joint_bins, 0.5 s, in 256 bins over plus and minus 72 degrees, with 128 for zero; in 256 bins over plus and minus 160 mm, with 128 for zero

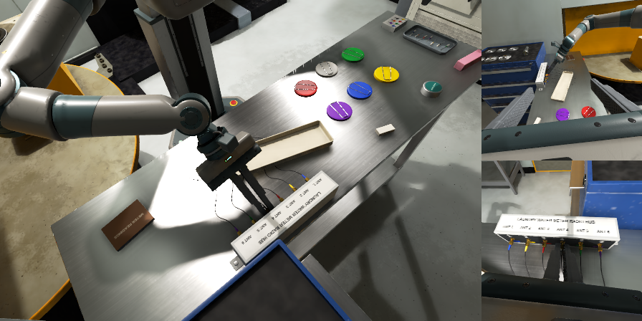R joints 79 57 -93 109 -135 55 76, 724 -314 34, 65 7 -75, -9 -98 -17, 7. L joints 59 32 -18 85 -70 96 -42, 646 163 293, -6 -92 -38, -100 4 5, 128. Torso joints 676. Camera 900 -472 600, -46 30 -84, 67 74 -10

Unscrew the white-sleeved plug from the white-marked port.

137 93 98 118 112 187 116 0 128 128 128 128 128 128 128 255 128
